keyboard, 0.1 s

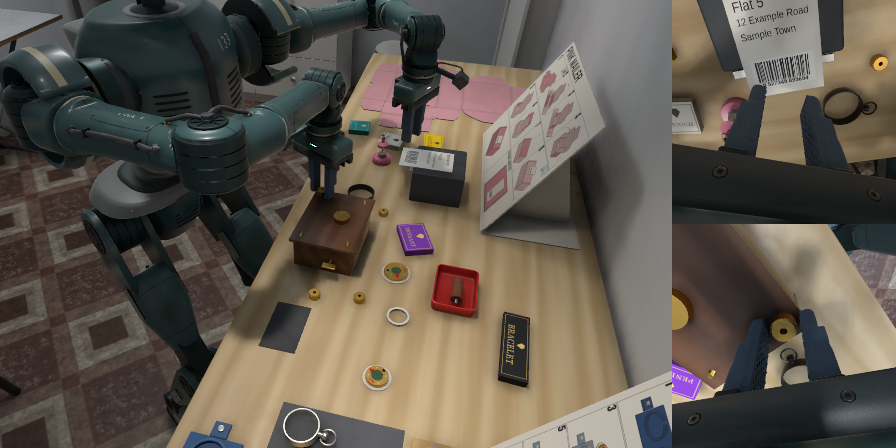R -18 561 796, -1 100 -1, -74 0 67, 27. L 170 512 935, 0 100 -1, -61 -1 -79, 30. Base. Camera 646, 1 63 77, 100 -2 0

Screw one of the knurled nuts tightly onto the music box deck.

R> q13
